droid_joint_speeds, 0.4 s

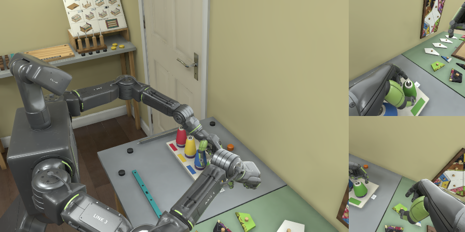R joints 83 52 -68 86 82 -65 31, 595 -237 194, -4 31 -95, 99 13 0, 23, tips 15 20 124, 15 73 125, 7 43 74, -10 40 66, -22 39 59. L joints 86 27 -95 81 82 -36 54, 590 -20 96, -14 -52 -84, -97 25 1, 33, tips 15 -13 124, 15 -80 125, 6 -44 74, -10 -41 65, -22 -40 58. Torso joints 359. Base. Camera 196 -945 978, 22 81 -55, 96 -28 -3

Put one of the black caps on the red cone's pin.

[0.00, 0.00, 0.00, 0.00, 0.00, 0.00, 0.00, 0.75, 0.000, 0.000, 0.000, 0.000, 0.000, 0.000, 0.000, 0.000, 0.000, 0.000, 0.000, 0.000, 0.000, 0.000, 0.000, 0.26, 0.11, 0.06, 0.12, 0.05, -0.28, 0.10, 0.65, 0.000, 0.000, 0.000, 0.000, 0.000, 0.000, 0.000, 0.000, 0.000, 0.000, 0.003, 0.001, 0.002, 0.000, 0.003, 0.001, 0.000, 0.000, 0.000]
